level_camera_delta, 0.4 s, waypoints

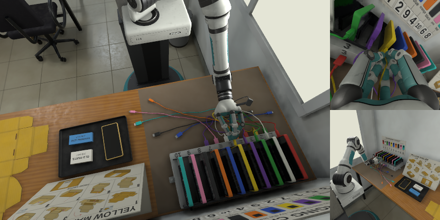R 260 679 170, 10 22 -97, -95 31 -3, 1, tips 0 -13 146, 14 -6 147, 7 2 150, -2 5 150, -3 -5 149. Base. Camera 1599, -2 92 39, 100 2 0

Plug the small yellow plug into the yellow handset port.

R501502494501500500510t500513492i479508487m482484486r514480485l521511486 B500500500
